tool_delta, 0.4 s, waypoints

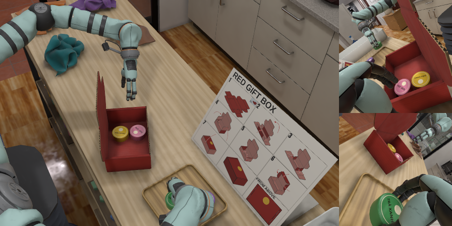R 19 962 549, -2 100 10, -27 -10 96, 50, tips 13 8 105, 18 71 106, 3 71 105. L -148 923 952, -21 96 -17, -37 8 92, 62, tips 12 -2 104, 18 -76 105, 4 -76 105. Base. Camera 1897, 0 74 68, 100 0 0

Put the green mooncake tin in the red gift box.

R564645488499502481485t501521497i499486499m501493499 L499500500500500500500t500499500i500500500m500500500 B500500500
